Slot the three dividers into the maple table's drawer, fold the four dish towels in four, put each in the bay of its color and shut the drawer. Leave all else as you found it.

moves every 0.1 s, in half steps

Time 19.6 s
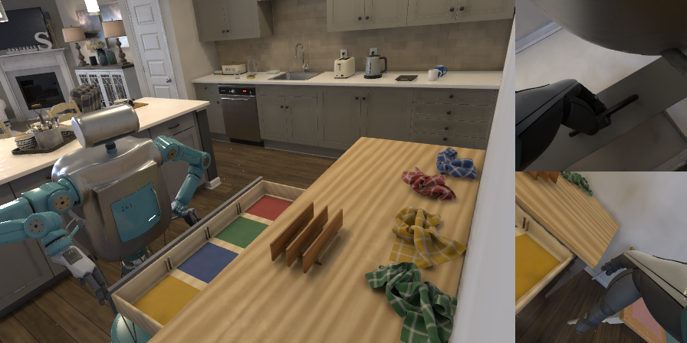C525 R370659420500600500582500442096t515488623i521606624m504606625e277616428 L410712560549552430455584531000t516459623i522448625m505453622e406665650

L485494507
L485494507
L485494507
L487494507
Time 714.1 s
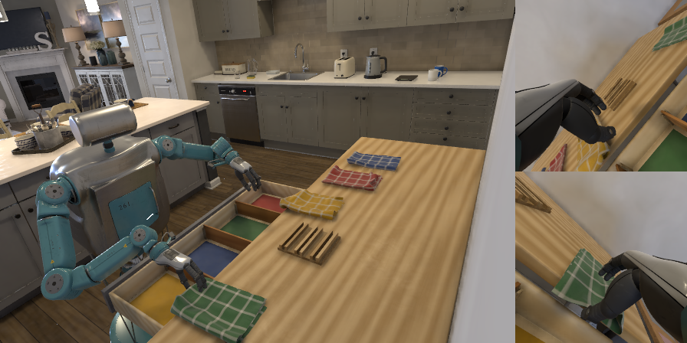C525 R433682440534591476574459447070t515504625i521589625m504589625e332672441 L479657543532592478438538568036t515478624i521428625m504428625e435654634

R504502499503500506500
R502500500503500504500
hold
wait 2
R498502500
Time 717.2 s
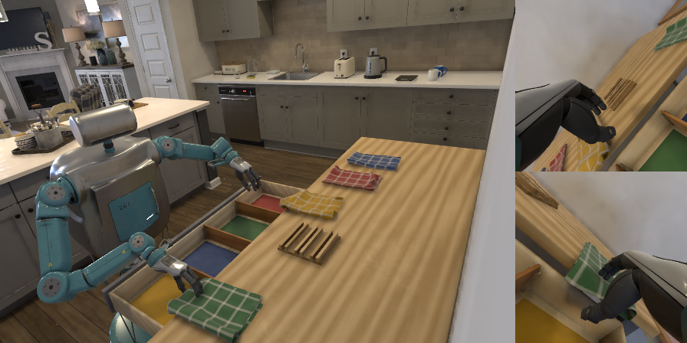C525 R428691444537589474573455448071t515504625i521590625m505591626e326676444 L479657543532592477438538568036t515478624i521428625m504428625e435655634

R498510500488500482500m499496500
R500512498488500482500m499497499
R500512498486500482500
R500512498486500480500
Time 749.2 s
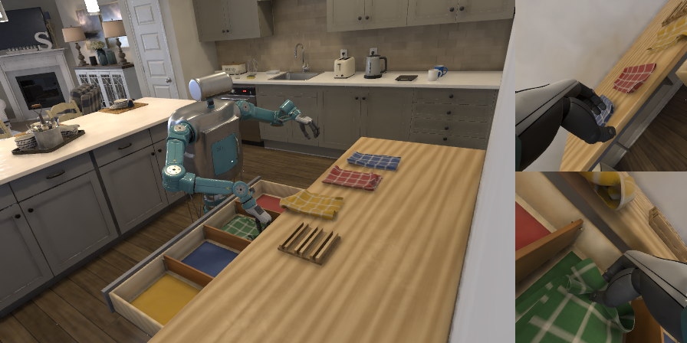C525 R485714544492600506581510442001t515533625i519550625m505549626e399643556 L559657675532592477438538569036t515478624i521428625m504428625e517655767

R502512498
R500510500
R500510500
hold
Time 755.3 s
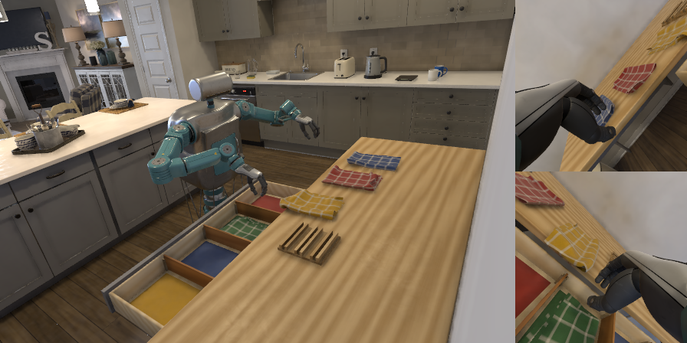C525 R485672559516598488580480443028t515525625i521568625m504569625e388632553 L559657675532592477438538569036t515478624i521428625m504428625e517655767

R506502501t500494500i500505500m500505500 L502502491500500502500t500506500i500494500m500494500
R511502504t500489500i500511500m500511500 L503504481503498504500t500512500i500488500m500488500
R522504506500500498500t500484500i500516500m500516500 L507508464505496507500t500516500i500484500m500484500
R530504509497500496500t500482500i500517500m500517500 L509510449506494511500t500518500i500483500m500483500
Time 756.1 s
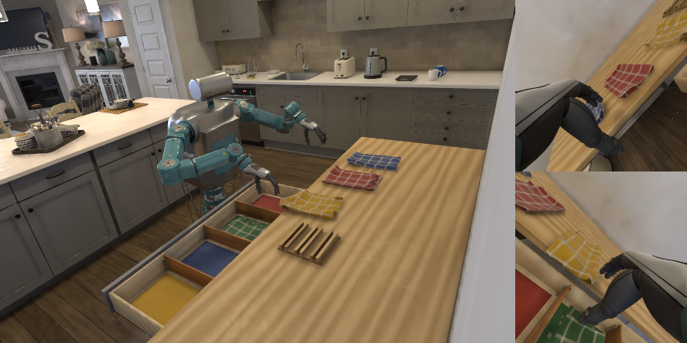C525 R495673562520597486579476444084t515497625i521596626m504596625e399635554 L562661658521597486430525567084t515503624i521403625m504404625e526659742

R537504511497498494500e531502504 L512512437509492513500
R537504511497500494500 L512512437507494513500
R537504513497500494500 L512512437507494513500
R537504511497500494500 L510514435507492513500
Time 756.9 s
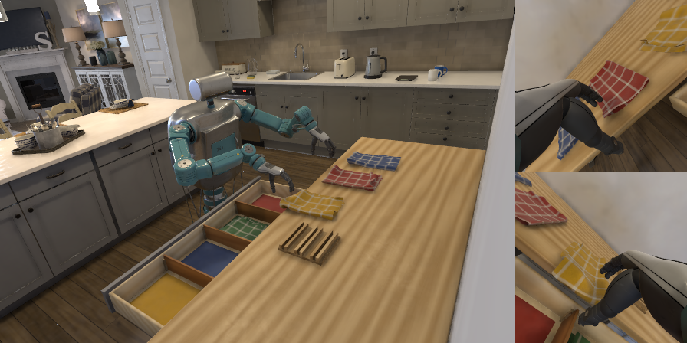C525 R511675567526595482577469445085t515497625i521596625m504597625e413639557 L566666632502600500420502561085t515503624i521403625m504403625e529653709

R528506507497500496500 L511516453504496509500
R523508504497500496500 L511516459505496507500
R518512501 L508518468503498506500
R516514499 L507520474503498504500
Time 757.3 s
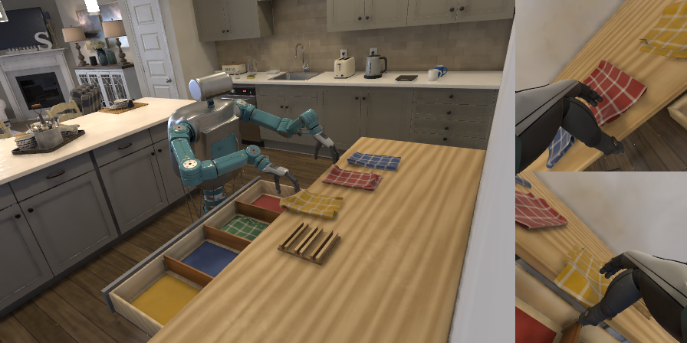C525 R516677567527594481577466446085t515497625i521596625m504597625e417641559 L568670623496600503419495558085t515503624i521403625m504403625e527649698

R513514495 L508520480
R511514496 L509520484500500502500
R509514494 L508520488
R507514495 L506518489
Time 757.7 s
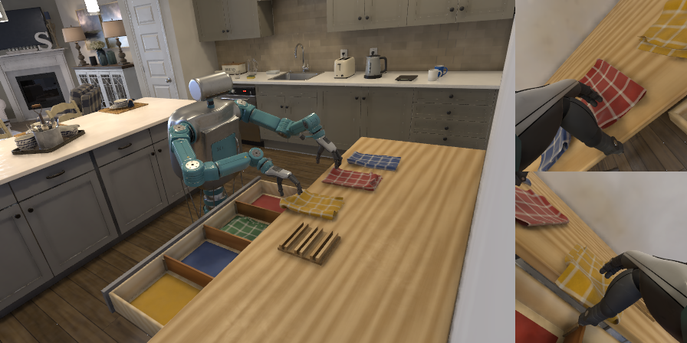C525 R519680567527594481577466446085t515497625i521596625m504597625e419642560 L569674619494600504419492558085t515503624i521403625m504403625e526648695

R505510495 L504514491500500500500
R504506497 L503510495
L502504498
hold
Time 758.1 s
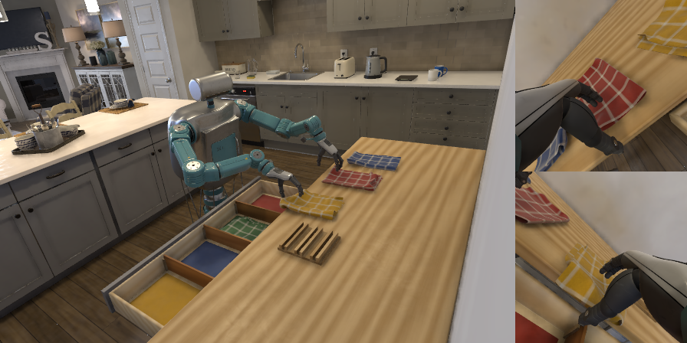C525 R520682566528594480577466446085t515497625i521596625m504597625e419643561 L570677618493600504419492558085t515503624i521403625m504403625e525648693

hold
R500504500 L500502500
R500506500 L500506500
R500512500 L502510500
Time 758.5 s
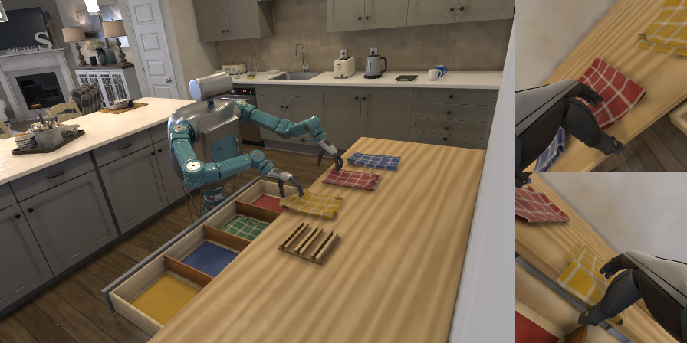C525 R520682566528594480577466446085t515497625i521596625m504597625e419643561 L570677618494600504419492558085t515503624i521403625m504403625e525649693

R500516500e500500500 L502514500
R502520500 L500518498
R502518498 L500520498
R502522500 L502520500
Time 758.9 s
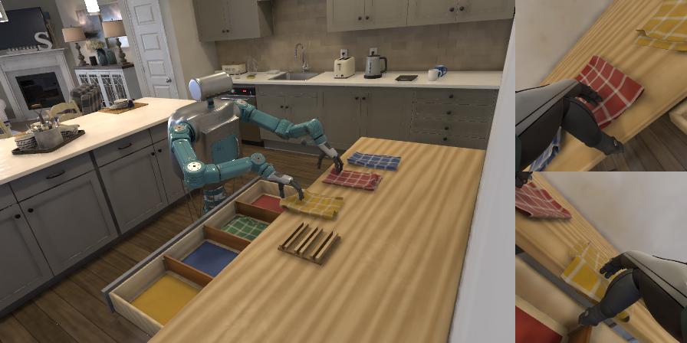C525 R520687566528594480577466446085t515497625i521596625m504597625e420644561 L571681617493600504419492558085t515503624i521403625m504403625e524650693

R502520500 L502520500
R502520500 L502518500
R500518498 L500516500
R500514500 L500512500
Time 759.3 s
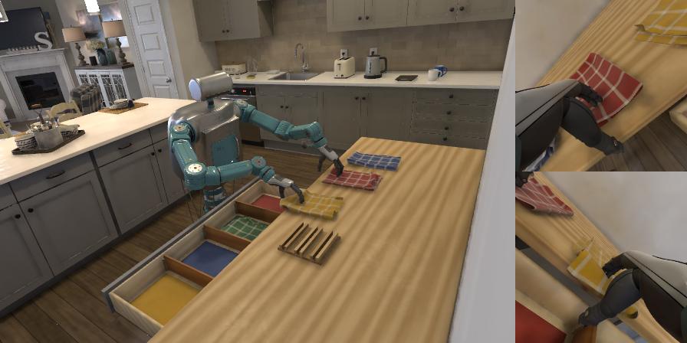C525 R520691565528594480577466446085t515497625i521597625m504597625e420646562 L571685617494600504419492558085t515503624i521403625m504403625e524652694

R500508500 L500508500
R500506500500500500500
hold
L502506500
Lm500500501
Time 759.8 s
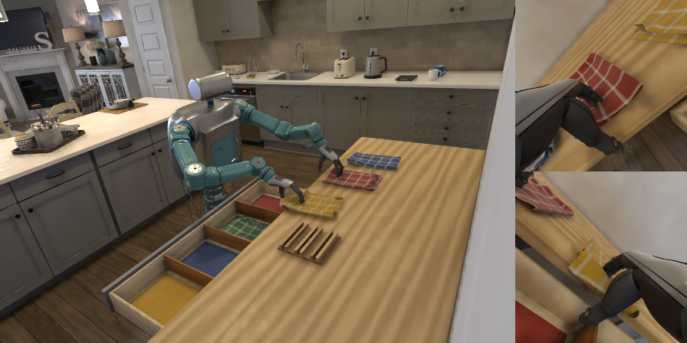C525 R520691566528594480576465446085t515497625i521597625m504597625e420647562 L571685617494600504419493558085t515503624i521403625m504404625e524652694

hold
Ri501499500 Lm500499501
L496506503
R498506500500500500500 L493506505
R494506503m500499500 L487508509500500500500
R493506505500500500500 L482508514500500498500
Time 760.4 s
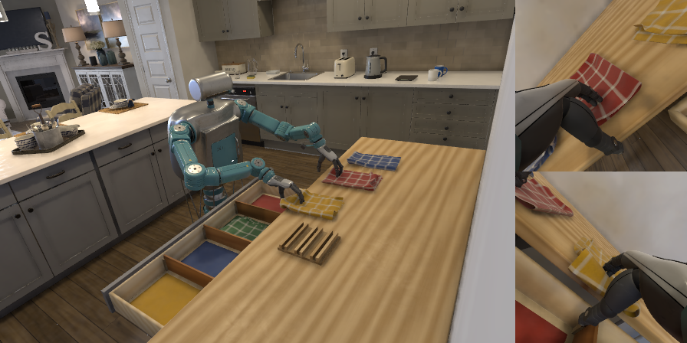C525 R520691566529593480576464446086t515497625i521598625m504598625e419647562 L570685618495600503419494558086t515503624i521403625m504401625e524654695

R491506506498500498500 L479510516497500496500
R491506506 L477510517495500495500
R491506506500500498500i500498501m500498501 L477512519494500491500m500504500
R491506506500500498500i500497501m500497501 L477514517491500487500
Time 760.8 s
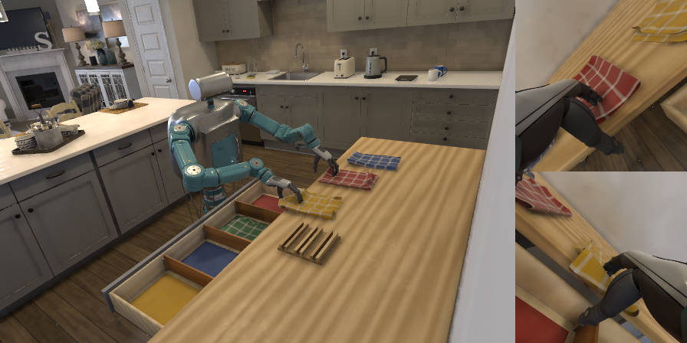C525 R519691567531592478575462446086t515497625i521598625m504598625e418649562 L565686621502600499419502558086t515503624i521403625m504400625e523660702

R489506506498500498500 L477516517489498484500m500505500e494534546
R489506508 L477516517488498482500
R491506506500500500500m500497500 L477516519488500482500
R491506506500500498500i500497501 L477516517486502482500m500504501
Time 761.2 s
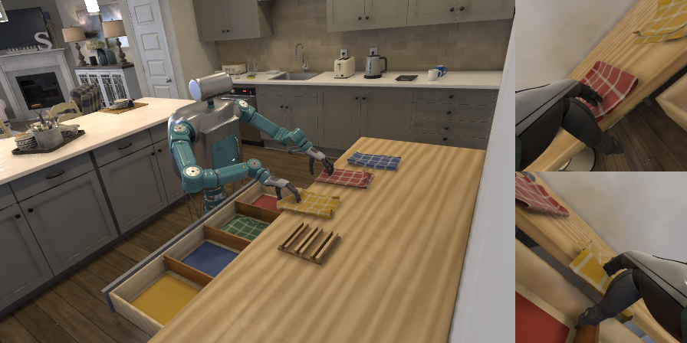C525 R517692568533592477575460447086t515497625i521598625m504598626e416650561 L561688624515598489420519557086t515503624i521403625m504402625e521667712

R491508506 L479516516486500482500
R491508506498500498500m500497500 L479516516488500482500i500501500
R491508506498500498500i499496500 L479516516488500482500m500504500
R491508506498500498500 L478516514486500482500
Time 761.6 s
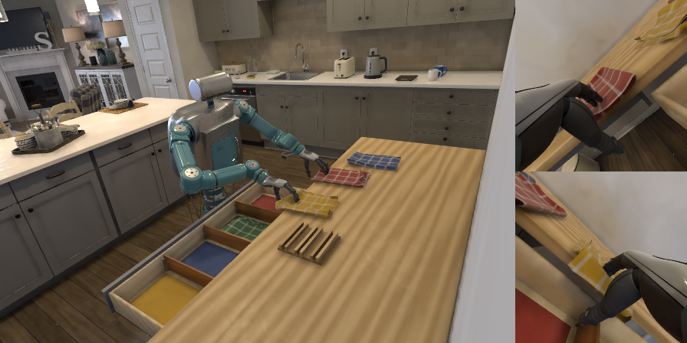C525 R515692569535590475574457448085t515497625i521597626m504597625e414651561 L557690627529593480424536554085t515503624i521403625m504403626e517674721

R493510503497500494500e494504499 L484516511486500482500
R494512503494500489500 L489516508488500482500
R496514501489500486500 L494516503488500482500
R498514500489500484500 L498516500486500480500
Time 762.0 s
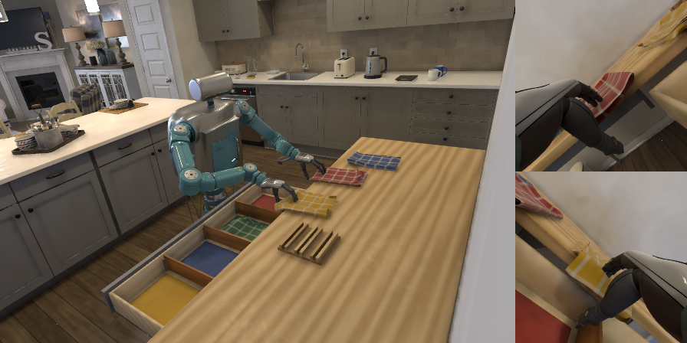C525 R515693570542586470570448451085t515497625i521596625m504596625e413653562 L555693628542586470430551550085t515503624i521403625m504404625e513679727

R500514500488500482500m500498500 L500516500486500480500
R502516500486500482500 L500516500486500480500
R502516500486500482500i501497501 L502516500488500482500
R500514498488500482500 L502514500489500484500e481512508
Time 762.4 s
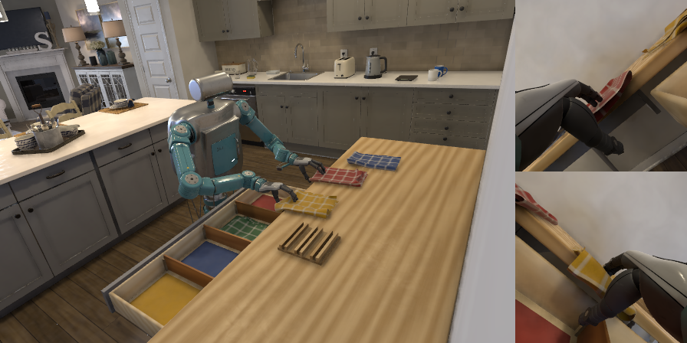C525 R515695569553576462562435456084t515497625i521596625m504596625e411659564 L556694628553576462439566544085t515503624i521403625m504403625e507683730

R500512500491500487500 L500512500491500487500e487508505
R502510500495500493500 L500510500494500491500
R502508500497500496500i500498500m500499500
R500506500
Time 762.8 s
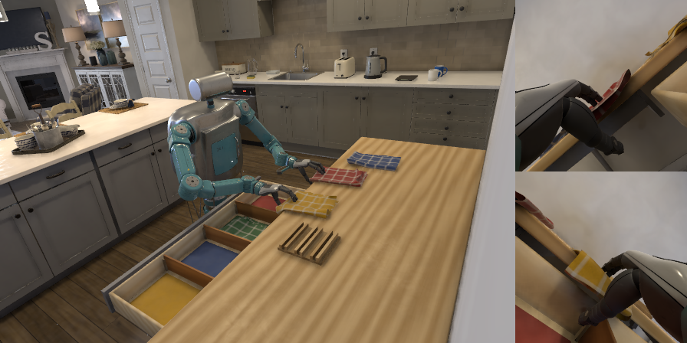C525 R516696569559569458557428460084t515497625i521596626m504596625e410662566 L556695628559569458444572540085t515503624i521403625m504403625e505685731

Li500502501
hold
Rm499500500
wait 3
Lm501502500
Rm500499500
hold
Li499502500
R502502500500500500500m501500500 L502502500
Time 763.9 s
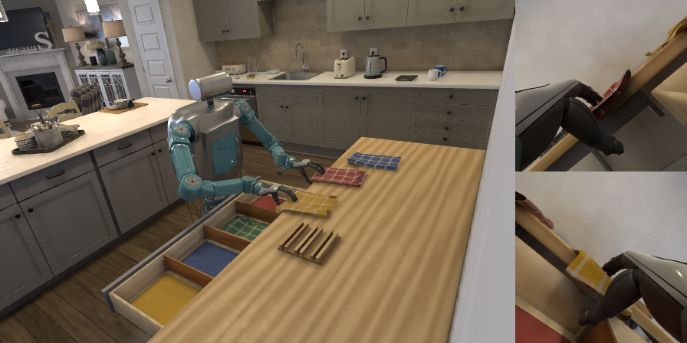C525 R515696569559569458557428460085t515497625i521597625m504597625e410662566 L556695628559569458444572540085t515503624i521403626m505403625e505685731

R502500500498500498500 L502498500m500502500
R502496498495500495500i500498500 L502492500
R504492497494500491500 L502486498
R506492497497500493500i499500500 L505486495i501500499m499500500
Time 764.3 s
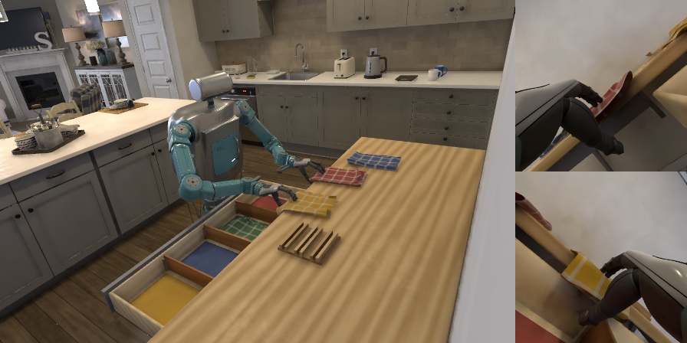C525 R516695569561566456554425462084t515497625i521595625m505597625e410662566 L556694628559570459443572541083t515503624i520405626m505405625e506684730

R507494495497500494500i500502500 L511490494i501499500m500498500
R509498492 L515496491m500498500
R511500492e510494500 L516500489i500499500
R511500494500500498500 L516500489
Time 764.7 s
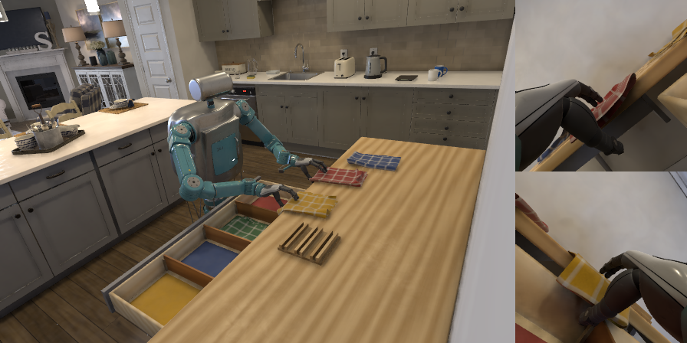C525 R518694567563564455552423463085t515497625i521596625m505597625e412662567 L559693626558570459443572541085t515503624i521404626m504403625e507683728

R511500494 L516500489
R511502492 L516500489
R511500492 L514500489
R509500494498500498500 L515500491
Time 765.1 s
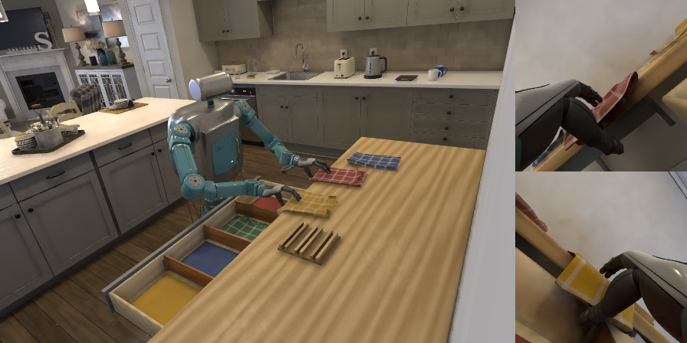C525 R520694566563563455551422463085t515497625i521596625m505597625e413662567 L562693623558570459443572541085t515503624i521404625m504403625e508683726

R509500494 L515500491
L511500494
R504500497 L505500495
hold
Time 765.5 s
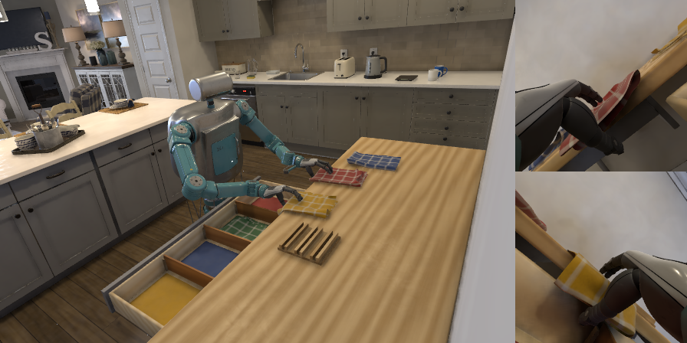C525 R522694565564562455551422464085t515497625i521596625m505597625e414662567 L565693622558570459443572541085t515503624i521404625m504403625e508682724

hold
R500498500i500499500m500499500 L498500502t500499500i500502500m500501500
R498496500t500503500i500495500m500495500 L496498503t500495500i500505500m500505500
R496494501 L496496503i500505500
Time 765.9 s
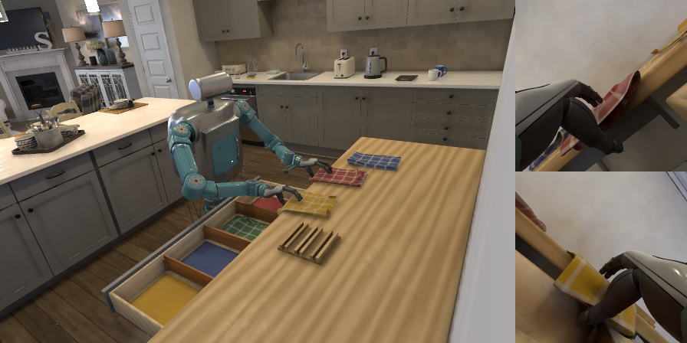C525 R521694565564562455551422464080t515498625i521593625m505594625e414662567 L564692622558570459443572540079t515500625i521407625m504406625e508682724

R496494503t500503500i500495500m500495500 L496496503t500495500i500505500m500505500
Rt500503499i500495500m500495500 L496496503t500496500i500506500m500505500
R498496500t500503500i500495500m500495500 Lt500496500i500506500m500505500
R496496501t500504500i500495500m500495500 L498498500t500496500i500505500m500505500
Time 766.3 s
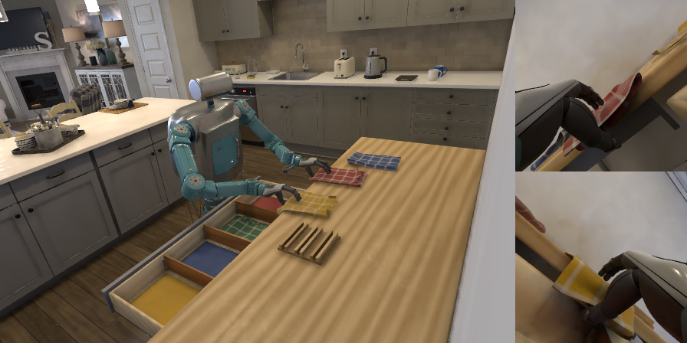C525 R521693565564562455551422464070t515502624i521587625m505588625e413662567 L564691622558570459443572541067t515495624i521414625m504412625e508682724

R496496503t500505500i500495500m499495500 L496496503t500496500i500505500m500505500
R498496502i500495500m499495500 L496496503t500496500i500505500m500505500
R498496502t500504500i500495500m500495500 L496496503t500496500i500505500m500505500
R496496501t500504500i500495500m500495500 L496496503t500496500i500505500m500505500
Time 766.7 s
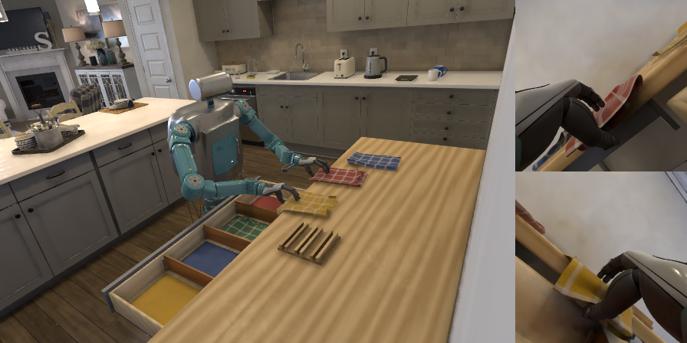C525 R520692566564562455551422464059t515507624i521581625m504582625e413662567 L563691623558570459443572541057t515491624i521420625m505418625e508682725

R496496501t500505500i500495500m500495500 L496496503t500496500i500505500m500505500
R498496502i500495500m500495500 Lt500496500i500505500m500505500
R498496502t500505500i500495500m500495500 L498498502t500496500i500505500m500505500
R498494502t500505500i500495500m500495500 L496496503t500496500i500505500m500505500
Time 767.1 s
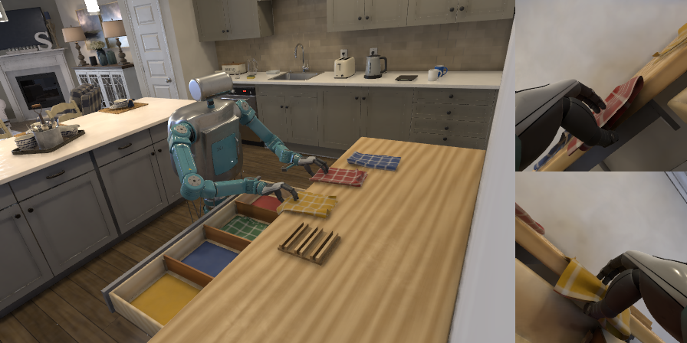C525 R520691566564562455551422464048t515512624i521575625m504575625e412661566 L562690623558570459443572541046t515486624i521426625m505424625e508682726

R496494503t500505500i500495500m500495500 L496496503t500495500i500505500m500505500
R496496503t500505500i500495500m500495500 L496496501t500495500i500505500m500505500
R498496502t500505500i500495500m500495500 L496496501t500495500i500505500m500505500e505496503
R498496500t500505500i500495500m500495500 L496496503t500495500i500505500m500505500
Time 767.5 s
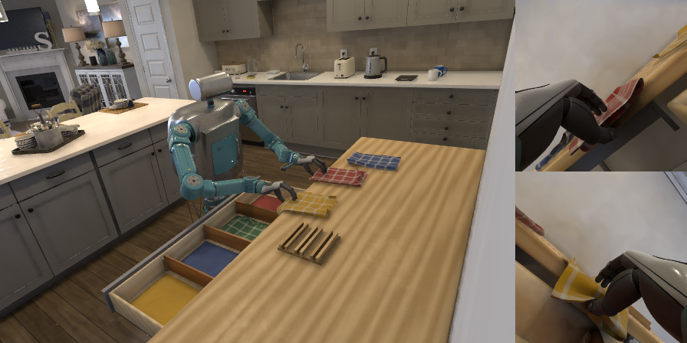C525 R519690566564562455551422464036t515518624i521569625m504569625e412661566 L562689624558570459443572541034t515481624i521432625m505431625e509682726

R498494500t500505500i500495500m500495500 L498496502t500495500i500505500m500505500
R496496503t500505500i500495500m500495500 L496496503t500495500i500505500m499505500
R496496503t500505500i500495500m500495500 L496496503t500495500i500505500m499505500
R496496501t500505500i500495500m500495500 L496496503t500495500i500505500m500505500
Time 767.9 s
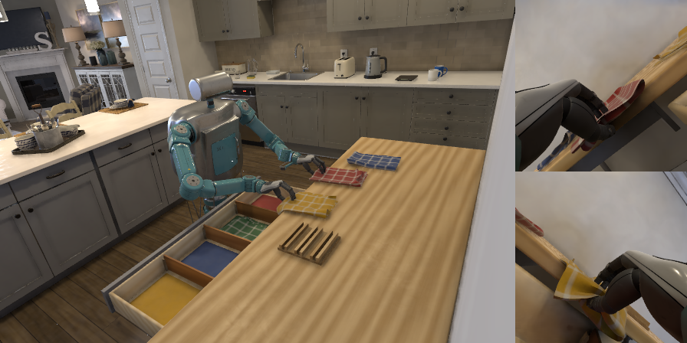C525 R518689567564562455551422464024t515524625i521563625m504563625e411661566 L561688624558570459443572541022t515475625i521438625m504437625e509682727

R498494500t500505500i500495500m500495500 Lt500495500i500505500m500505500
R498494502t500506500i500495500m500495500 L498496502t500494500i500505500m500505500
R498496502t500506500i500494500m500495500 L496496503t500494500i500505500m500505500
R498496500t500506500i500494500m500495500e501492496 L496496503t500494500i500505500m500505500
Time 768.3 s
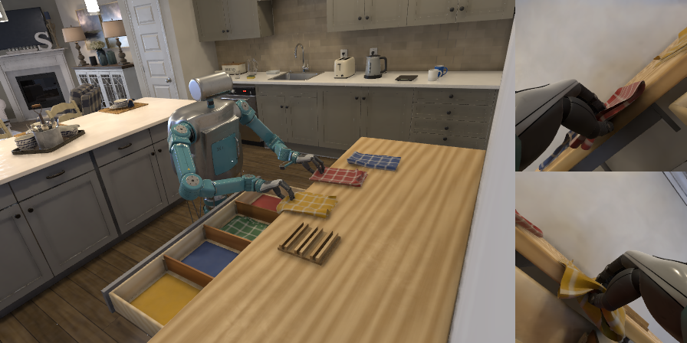C525 R518688567564562455551422464012t516530625i521557626m504557625e411661566 L560687625558570459443572541010t515469625i521444626m504443626e509682727

R496496501t499506500i500494500m500495500 L496496503t500494500i500506500m500505500
R496496503t499506500i500493500m500494500 Lt500494500i500506500m500506500
R496498503t500507500i500493499m500494500 L496498503t500494500i500507499m500506500
Rt500508499i500493498m500494499 Lt500493499i500507498m500507499
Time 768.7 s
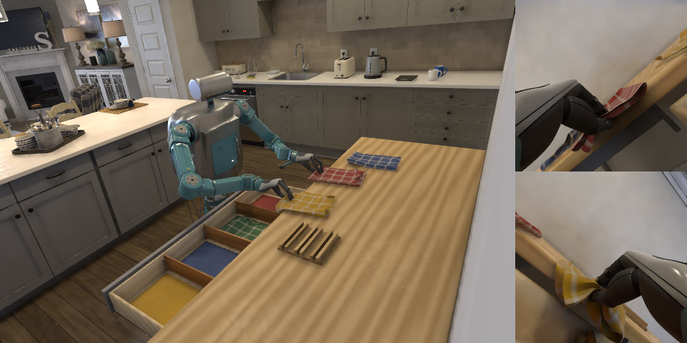C525 R517687568564562455551422464004t514533626i521552626m504552627e411659565 L560687625558570459443572541002t516465625i521448626m504448627e509681728

Rt501505499i500495499m500497499 L500500500
Rt502513496i499490496m500495497 Lt500489497i499509497m501505498
Rt503521493i498486494m501492496 Lt501481494i498514495m501507496
Rt503526490i498484493m501491495 Lt502475491i498517493m501509495
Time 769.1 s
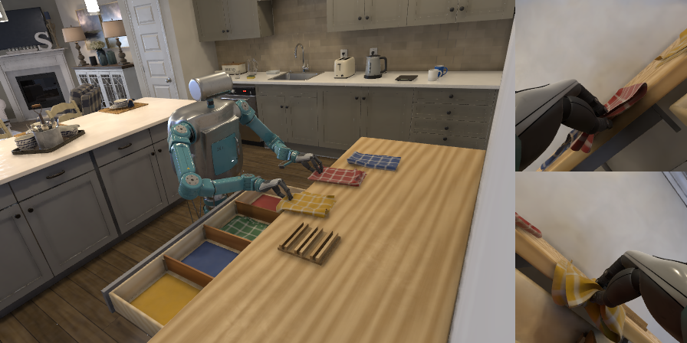C525 R517687567564562455551422464002t514533626i522548625m504551626e411660565 L560686625558570459443572541000t515464626i521449626m504449627e509681728

hold
hold
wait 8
R500496500 L500498500
R500490500500500502500 L500492500
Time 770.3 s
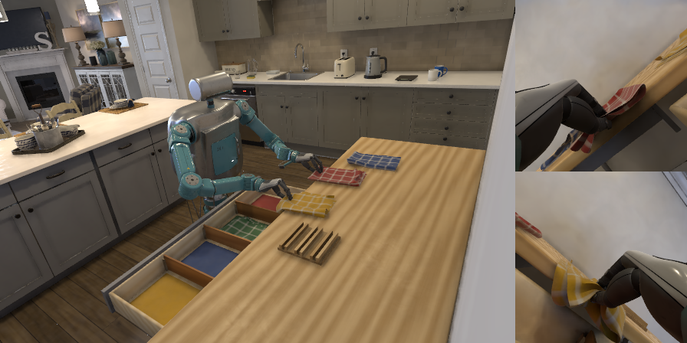C525 R517687568564562455551422464002t512533625i518548625m504551626e411659565 L560686625558570459443572541000t514464625i518449626m504449627e509681728

R502482500503500504500 L502484500
R502474498503500506500 L502476500500500502500
R504468497505500507500 L502472498503500506500
R504468497506500509500 L504468497505500507500
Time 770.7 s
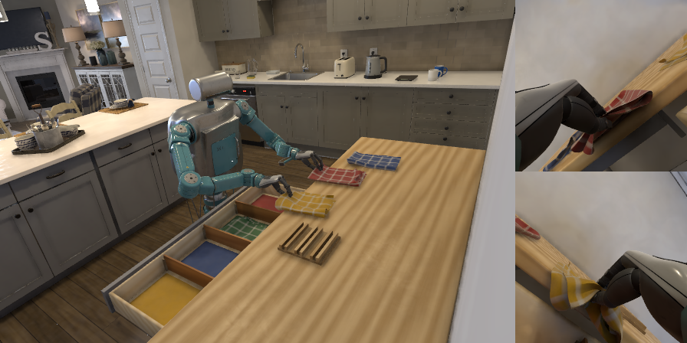C525 R518682567561566456554425462002t512533625i518548625m504551626e411657563 L560682625557571459442570541000t514464625i518449626m504449627e511680727

R506468497508500511500 L505466495506500509500
R507466495508500511500 L505468495506500511500
R507468495508500511500e512466488 L505470495506500511500e526476485
R506472497508500511500e512468490 L506472497506500509500
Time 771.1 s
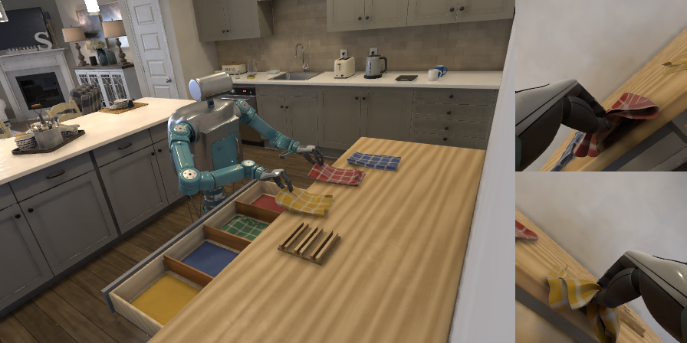C525 R519675567556573460559431458002t512533625i518548625m504551626e413651561 L561676624552577463437564544000t514464625i518449626m504449627e516676724

R506478497506500509500 L506478497505500507500
R502486500503500506500 L502486498
R500494500503500504500 L500494500502500502500
R500498500
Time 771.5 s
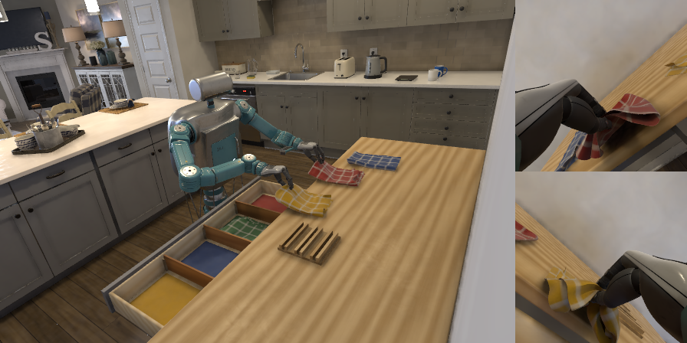C525 R519672566552577463562436456002t512533625i518548625m504551626e414648560 L561673624549580465435560546000t514464625i518449626m504449627e518673722

R500500500500500500500
R500500500
R500500500
L500500500
hold
L500498500
R502492498503500504500 L502492498500500502500
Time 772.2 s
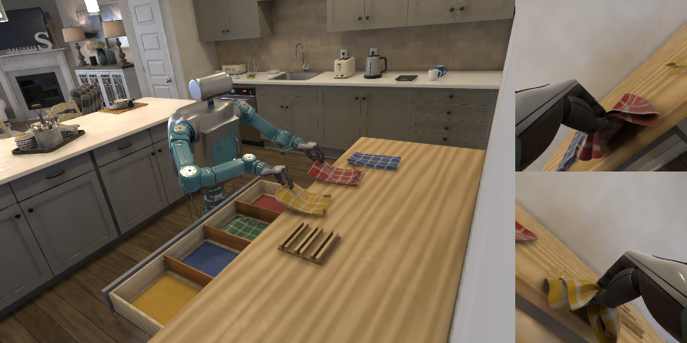C525 R519672566552577463562436456002t512533625i518548625m504551626e414648560 L561672624549580465435560546000t514464625i518449626m504449627e518673722

R506482497503500507500 L506482497503500506500
R509468494508500511500 L509468494508500511500
R511458492511500516500 L513456491511500514500
R512446490514500520500 L514448489512500518500
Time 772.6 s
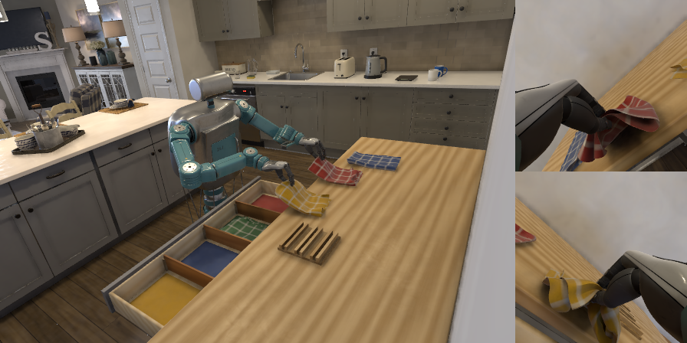C525 R521666565546582467567443452002t512533625i518548625m504551626e416643559 L563666623544585469431553549000t514464625i518449626m504449627e522668717

R513444491514500522500 L514446489512500518500
R513444491515500524500e526442499 L513444491514500518500
R511444492517500523500 L513444491514500520500
R509442494516500521500i501486494 L513444491514500520500
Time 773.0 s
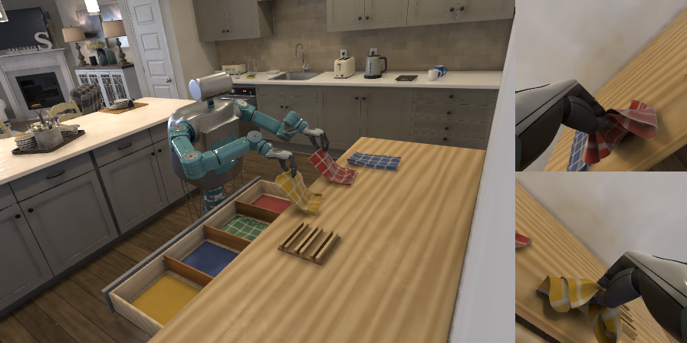C525 R523655564532592477575461447002t512533625i518548625m504550626e422631559 L565655621531592478425538553000t514464625i518449626m504449627e527657708

R509444494514500522500 L511444492514500520500
R507446495514500522500 L509444494514500522500
R503446495514500520500 L507446497514500520500
R497446496514500518500 L502446498512500518500
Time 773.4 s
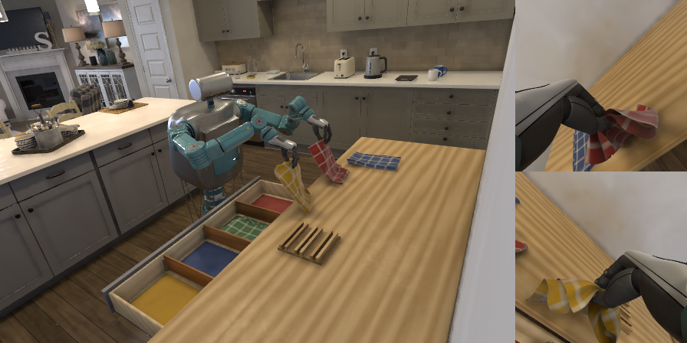C525 R524645563519597487579477444001t514532626i522547625m504550626e428622562 L567645620518597487421523557000t514464625i518449626m504449627e529644698

R491448498512500518500 L496448501511500516500
R485452499511500516500 L493450505511500516500
R479454498509500513500 L489454508509500515500e503446483
R473458497506500509500e494468501 L483460509508500511500e506452497
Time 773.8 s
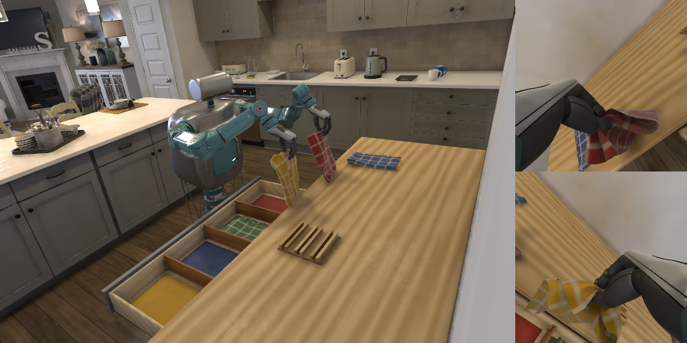C525 R520633563506600496581493442001t514532626i522547624m504550625e431615564 L565633622505600496419506558000t514464625i518449626m504449627e529632693

R467466496505500507500e485474495 L478466512505500507500e507460505
R460474493503500506500 L474472515503500506500e505474507
R456480492503500504500 L472478515503500504500
R453486489 L472484515
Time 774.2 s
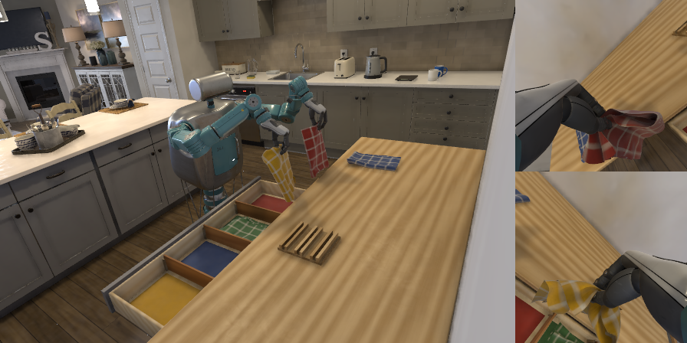C525 R512627562502600499582498443001t514532626i522547624m504550625e427611562 L560627625501600499419501558000t514464625i518449626m504449627e530626694

R451490487 L470490516502498502500e504496511
R449496487498500498500 L468496516e508492519
R447500488 L468498514500500502500e510490522
R446500486500500498500 L470500514e511492524
